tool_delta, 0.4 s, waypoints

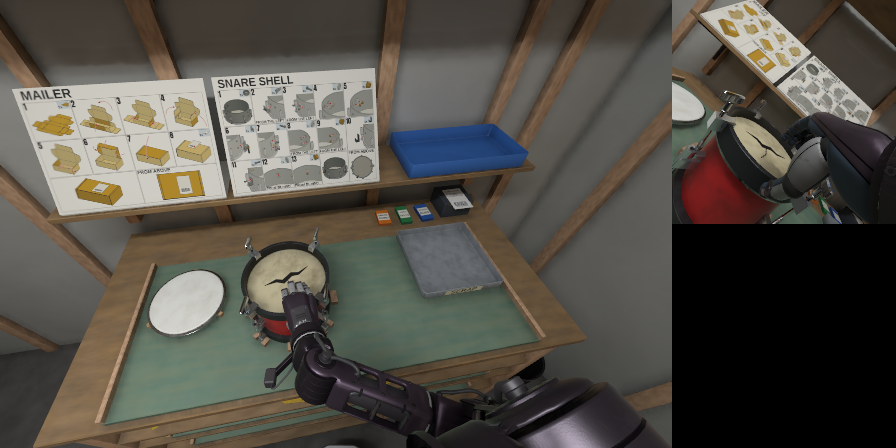R -98 571 293, -18 84 51, -28 -54 79, 61, tips 12 4 105, 18 76 106, 3 79 105, -10 79 102, -24 80 90. Base. Head -22 46. Camera 782, 0 72 70, 100 0 0

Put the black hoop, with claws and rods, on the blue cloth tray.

R500494510499500500468t500517500i500484500m500481500r500482500l501481502 B500500500 E501500
